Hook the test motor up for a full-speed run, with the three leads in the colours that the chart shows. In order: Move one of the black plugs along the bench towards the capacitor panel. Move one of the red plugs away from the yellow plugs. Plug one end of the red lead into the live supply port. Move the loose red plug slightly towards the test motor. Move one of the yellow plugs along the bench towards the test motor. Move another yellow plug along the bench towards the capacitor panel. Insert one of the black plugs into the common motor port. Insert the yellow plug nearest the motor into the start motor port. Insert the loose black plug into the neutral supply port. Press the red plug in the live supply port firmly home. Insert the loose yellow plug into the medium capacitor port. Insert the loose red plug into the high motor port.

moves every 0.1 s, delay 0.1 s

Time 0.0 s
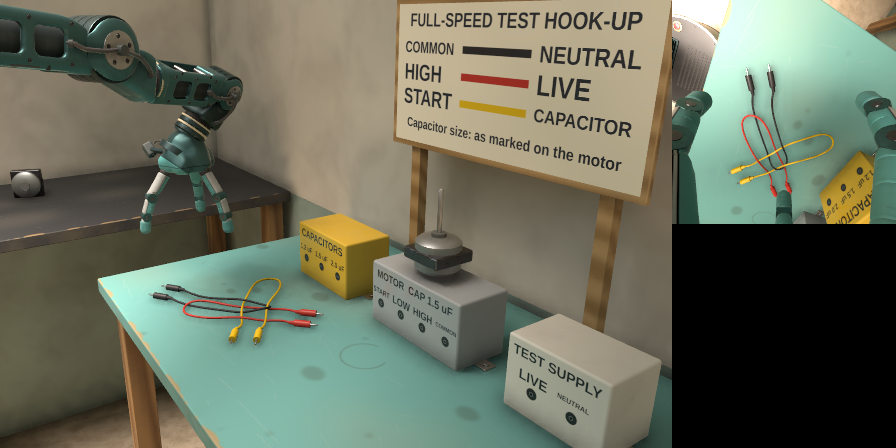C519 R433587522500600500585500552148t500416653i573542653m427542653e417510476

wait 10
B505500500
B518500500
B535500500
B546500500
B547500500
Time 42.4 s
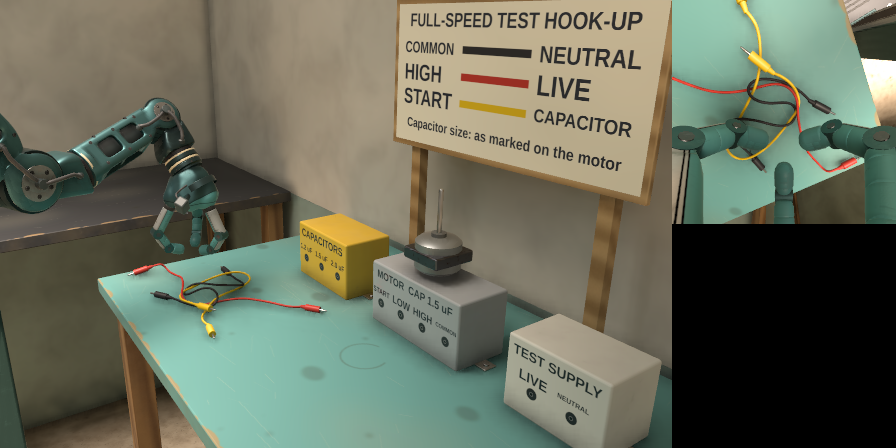C519 R434601514495600502409495541032t500475637i521512636m479512637e387555466

R503499488499486496500
R502499494499492497500
R500500498
R499500500500500500500
hold
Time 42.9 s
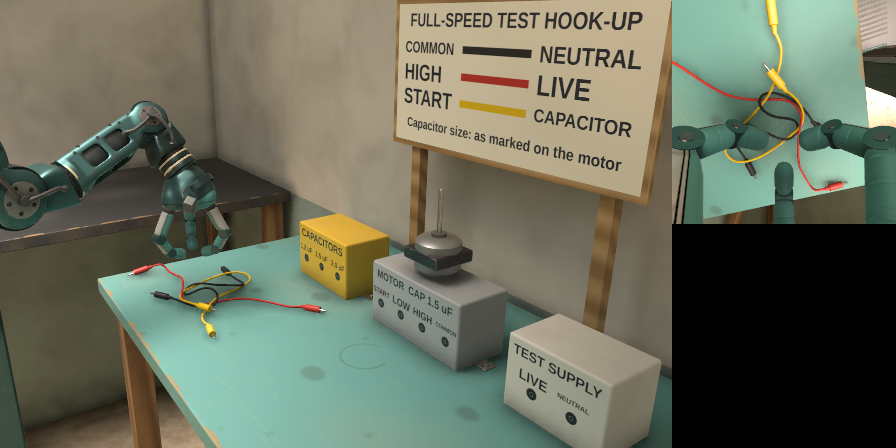C519 R436601509500600500403500525032t500475637i521512636m479512637e383559460

R500500500i500500501
Rt500493506i506504507m494503506
Rt500476515i522513516m478512516
Rt500457517i537521517m463521517
Rt500452509i543525509m457525509
Rt500465502i533519501m467519501
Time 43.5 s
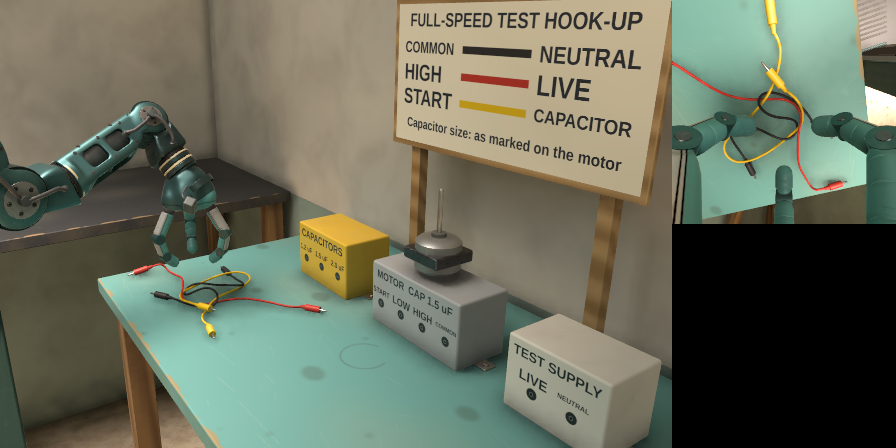C519 R436601509500600500403500525077t500453651i540523652m460523652e383559460

Rt500481498
hold
Rt500497499
R500499500t500505500i498499500m502499500
R503496500499501498500t500513500i493496500m507496500
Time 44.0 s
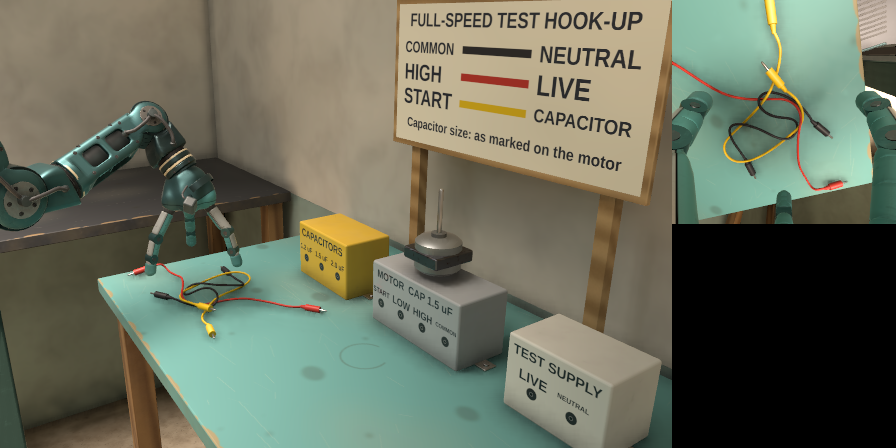C519 R436601509500600500403500525148t500416653i573542653m427542653e383559460

R508492500498501495500t500513500i490494500m510494500
R511489499498501493500t500509499i491495499m509495499
R514487499498501492500t500505499i491495499m509495499
R516484498497502490500t500504500i491495500m509495500
R518482498496502489500t500504500i490494500m510494500
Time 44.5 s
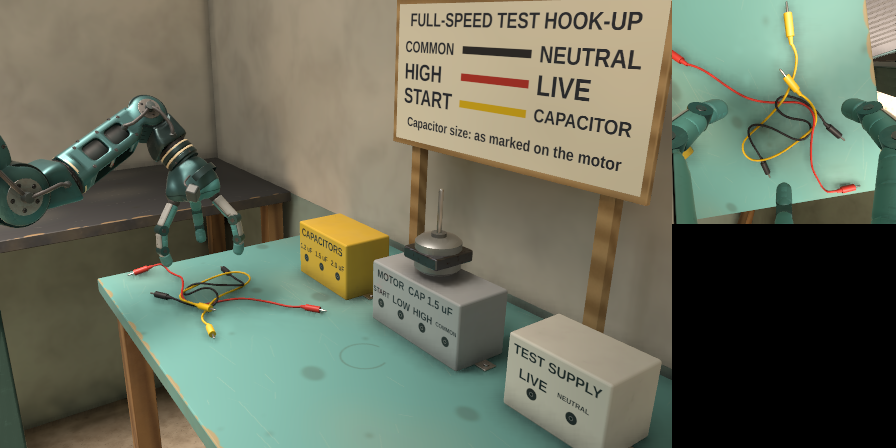C519 R441596509510599497404511527120t500432652i559534652m441534652e384558461

R519481498495502489500t500505500i489494500m511494500
R519481498495502488500t500507500i490494500m510494500
R519480498496502488500t500508500i490494500m510494500
R518480498496502488500t500508500i490494500m510494500
R518480497496502488500t500508500i490494500m510494500
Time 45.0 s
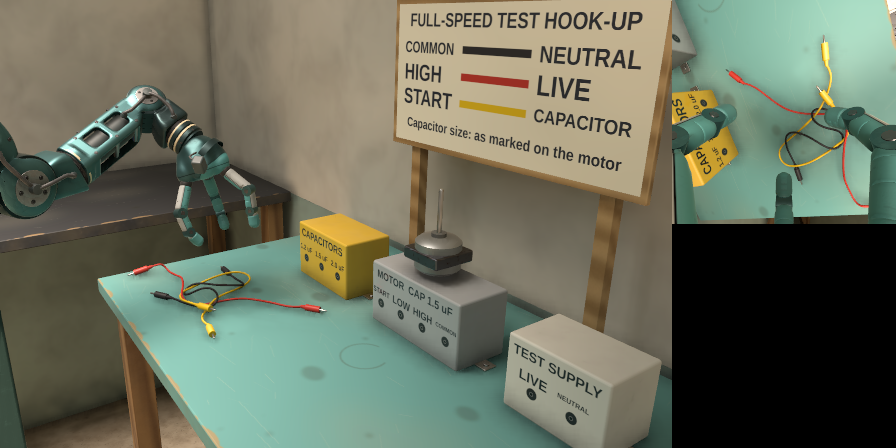C519 R451586508530595489410532529091t500441652i544526653m455526653e385556465

R519480497496502488500t500508500i490494500m510494500
R519480497496502488500t500508500i490494500m510494500
R519480497496501488500t500511500i489494500m511494500
R519480497496501488500t500512500i489494500m511494500
R520479497496502488500t500512500i489494500m511494500
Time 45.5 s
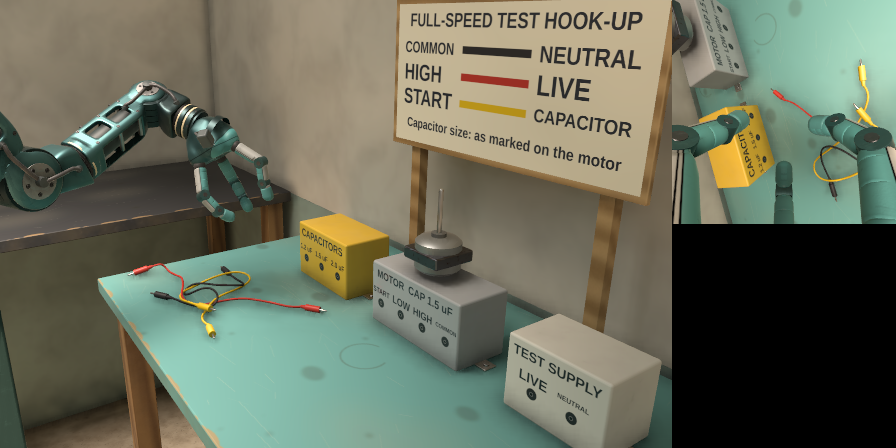C519 R462575506549585482420552528059t500455653i529517653m470517653e386554467

R519479497496502488500t500512500i489494500m511494500
R518479496496502488500t500512500i495497500m505497500
R517480497496502489500t500512500i495497500m505497500
R515481497496501490500t500512500
R513483497496501491500t500502499i494497498m506497498
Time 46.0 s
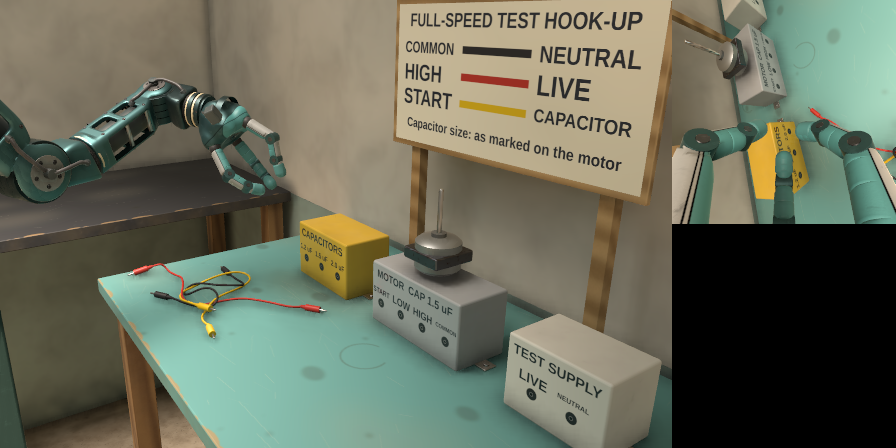C519 R472564504564572474433569527029t500474653i519511653m481511653e389552470

R512485497497501492500t500501500i499499500m501499500
R511488498498501494500t500501499i499499499m501499499
R509491498498500495500t500506499i496498498m504498498
R506494498t500501500i501501500m499501500
R504497499499500498500i500500501m500500501
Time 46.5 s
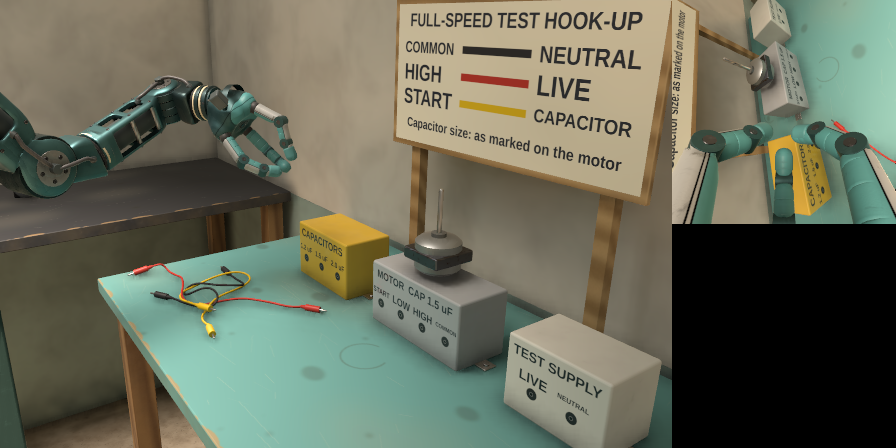C519 R478557503572562470442578524019t500480652i514508651m486508651e391550471

R503498499t500502499i497498499m503498499
Rt500500501i501500500m499500500
Rt500504499i497498498m504498498
Rt500500501i504502501m497502501
hold
R499503500
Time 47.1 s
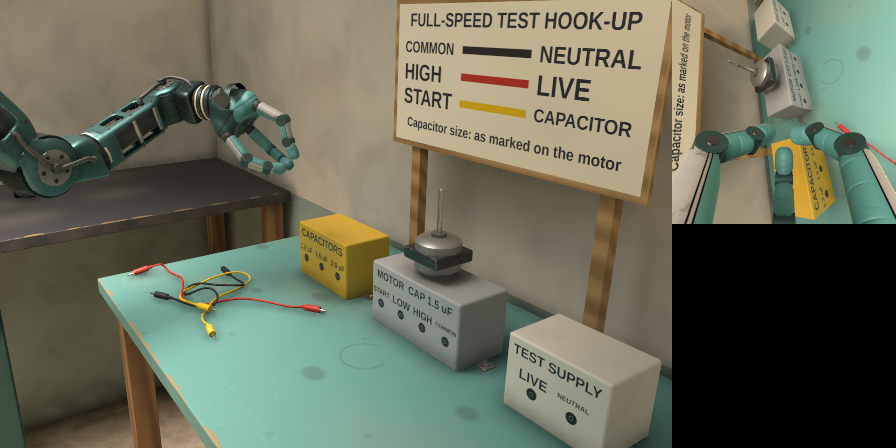C519 R479556503573562470443579523018t500481652i514508651m486508651e391550471

R499507500m498501501e500506500
R500513500e500513500
R500518500e500519500
R500521500e500521500
R500525500e500522500
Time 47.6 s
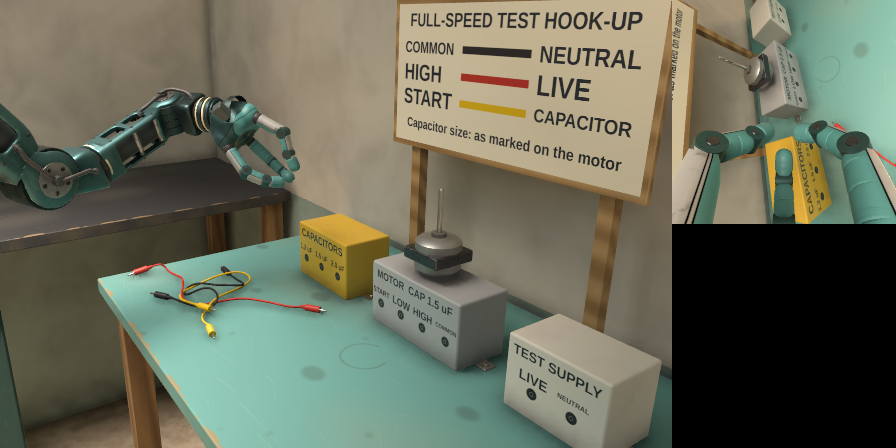C519 R479563503573562470443579523022t500480652i517510652m484510652e391555471

R500526500e500522499
R500524500e500522500
R500521500e500522500
R500521500e500522500
R500521500e500522500
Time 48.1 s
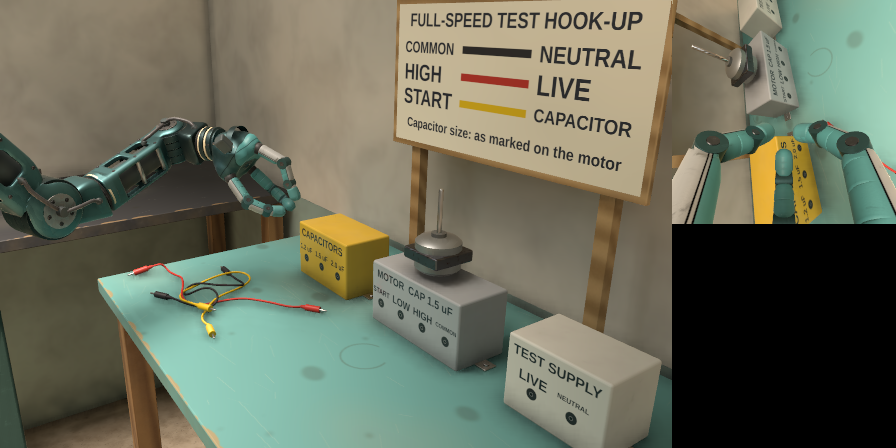C519 R479575503573561470443579523022t500480652i517510652m484510652e391566471

R500523500e500522500
R500521500e500522500
R500521500e500522500
R500522500e500522500
R500522500e500522500
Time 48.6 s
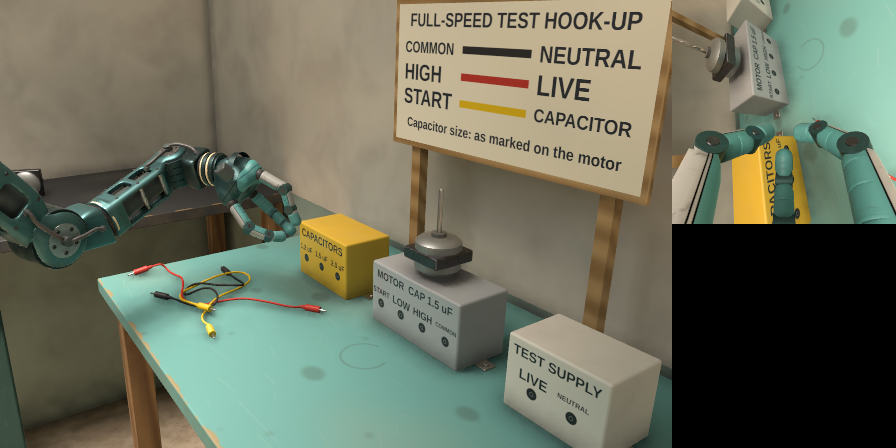C519 R479587503573562470443579523022t500480652i517510652m484510652e391578471

R500521500e500522500
R499521500e500522500
R499522500e500522500
R500523500e500522499
R500522499e500522500
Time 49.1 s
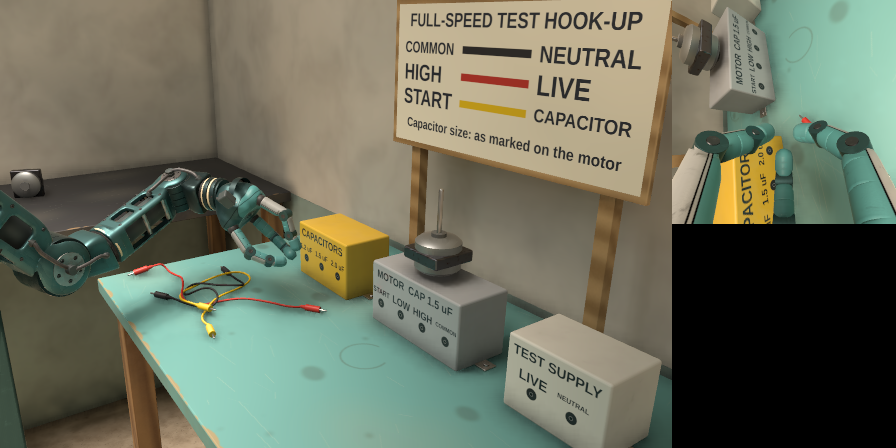C519 R479598503573562470443579523022t500480652i517510652m484510652e391589471

R500521499e500521500
R500520500e500521500
R500520500e500521500
R500520500e500521500
R500518500e500521500
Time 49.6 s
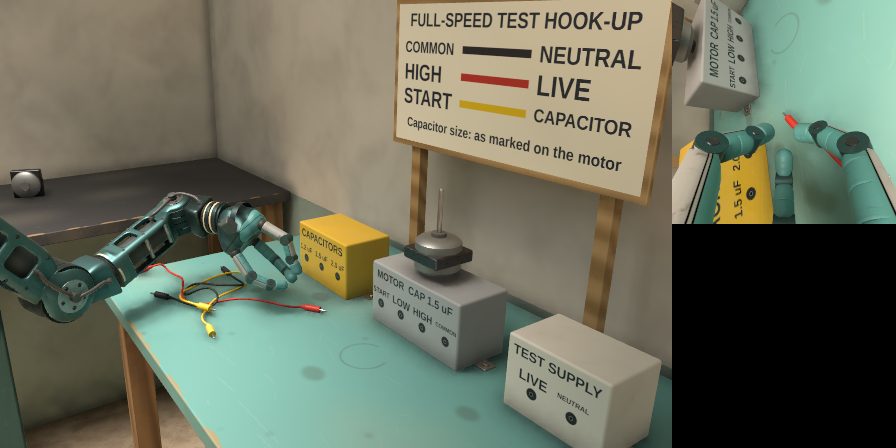C519 R479609503573562470443579523022t500480652i517510652m484510652e391600471

R500514500e501520501
R500508500e501513501
hold
R500501500
hold
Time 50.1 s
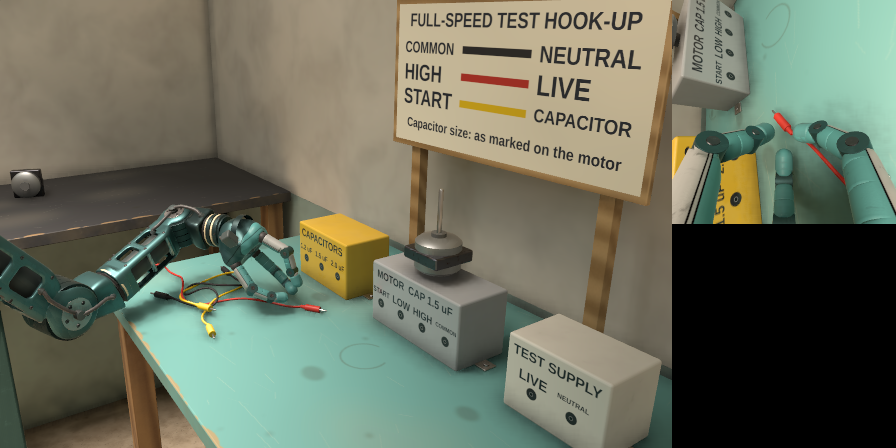C519 R479614503573562470443579523022t500480652i517510652m484510652e391608471

hold
R502501499
R516505494
R530508490
R525510492501500500500
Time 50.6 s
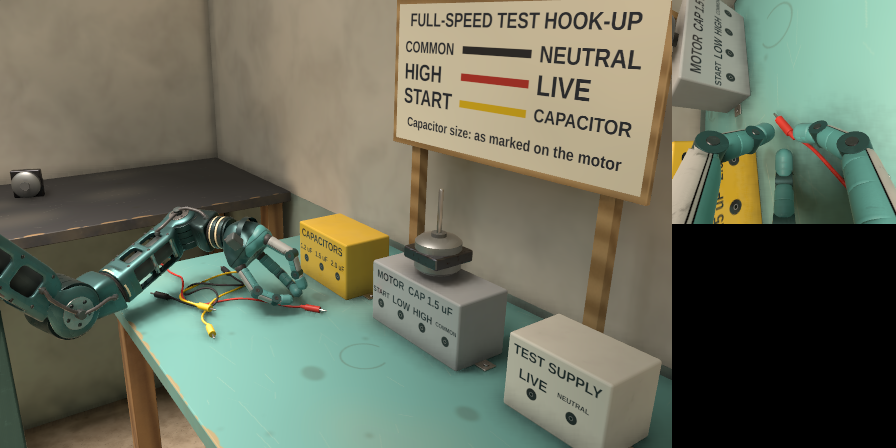C519 R483615501573561469443579523022t500480652i517510652m484510652e392608471

R510510497
R500510500
R499508500t500503500i499499500m502499500
R500506500t500505500i497498500m504498500
R500506500t500505500m504498500
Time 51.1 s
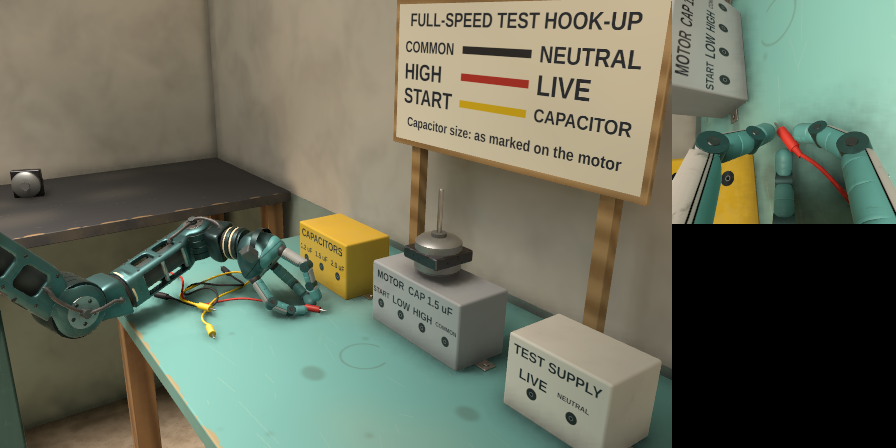C519 R487619500573561470443579524020t500482652i516509652m485509652e395607470

Rt500505500i497499501m504498500
Rt500505500i498499501m501499500
Rt500502499i499499500m503499499
Rt500505497i493496496m509495495
Rt500510493i486492491m515491490
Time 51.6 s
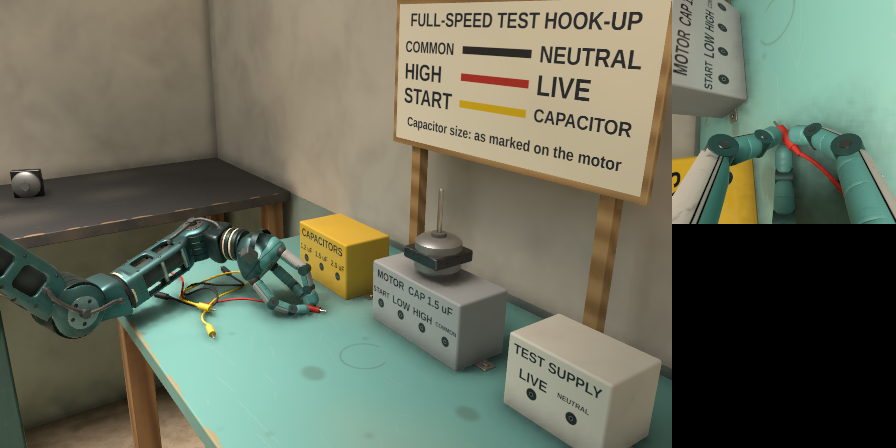C519 R487620500573561470444579524010t500488652i512507652m488507652e395607470

Rt500512493i483490489m519489488
R500502500m518490488
R500500500t500504498
R500496500
R500492500
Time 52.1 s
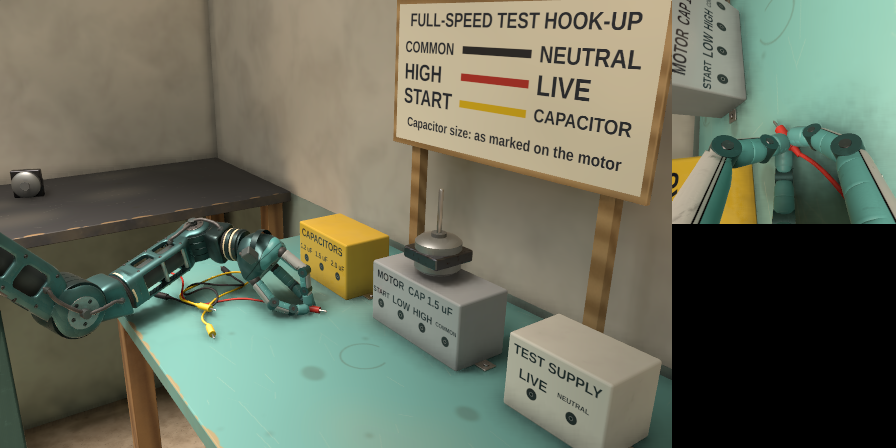C519 R487620500573562470443579524002t500497647i511506651m489506651e395607470

R500485500
R500481499
R500482499
R500488500
R500494500
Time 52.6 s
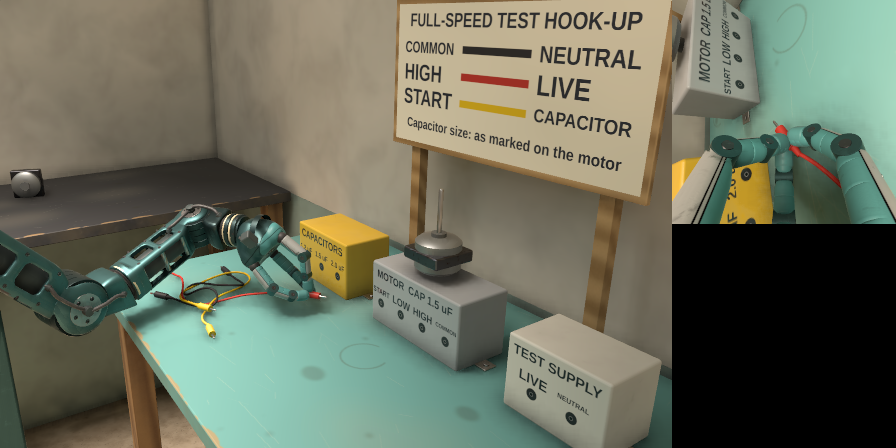C519 R487613500573562470443579524002t500497647i511506651m489506651e396606471

hold
hold
hold
B503500500
B510500500
B521500500
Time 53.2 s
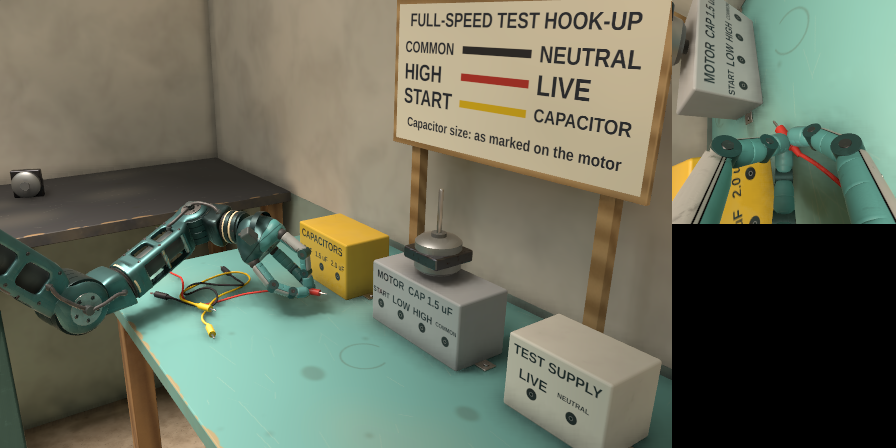C519 R487612500573562470443579524002t500497647i511506651m489506651e396606471

B532500500
B543500500
Rm517490489 B551500499
B559500499
B564500499
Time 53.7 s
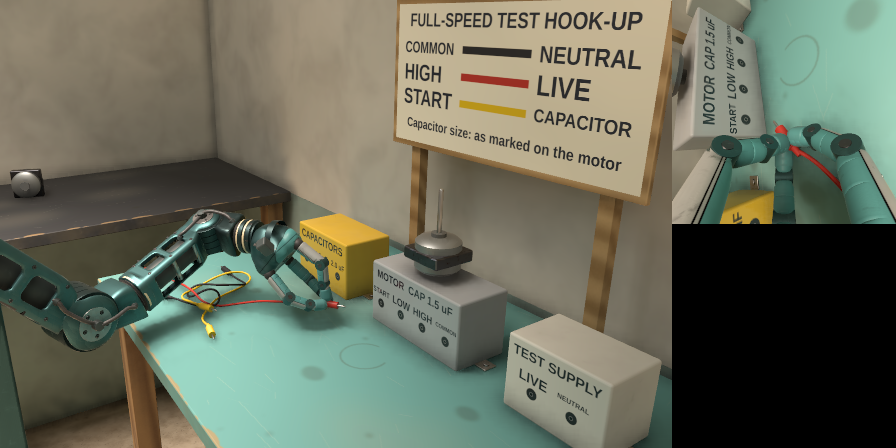C519 R497612485573562470443579524002t500497647i511506651m489506651e406606456

B568500500
B570500500
B570500500
B568500499
B564500499
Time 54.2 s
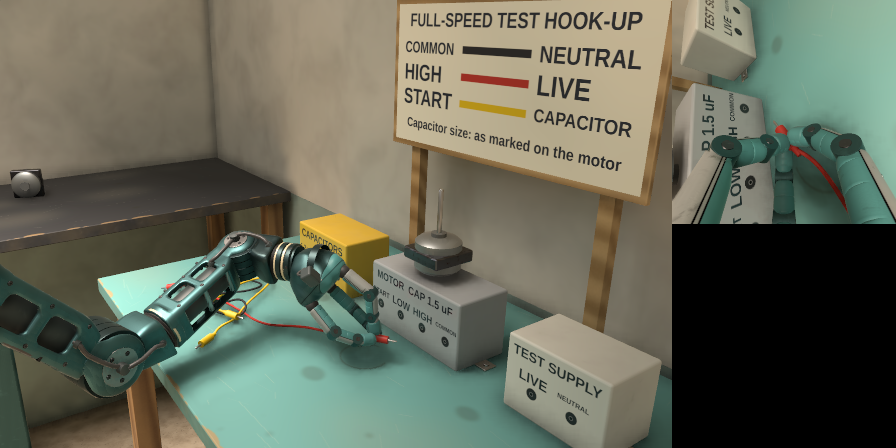C519 R516612456573562470443579524002t500497647i511506651m489506651e425606427

B558500499
B551500500
B542500500
B532500500
B522500500
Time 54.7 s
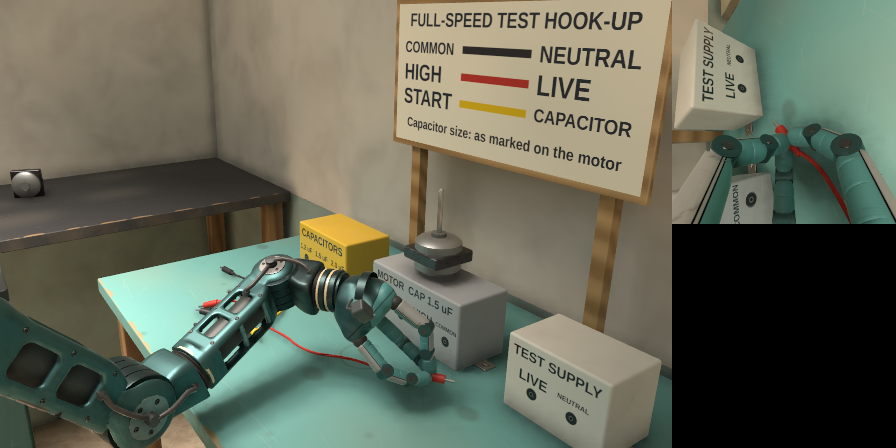C519 R532612431573562470443579524002t500497647i511506651m489506651e441606402

B511500500
hold
hold
hold
hold
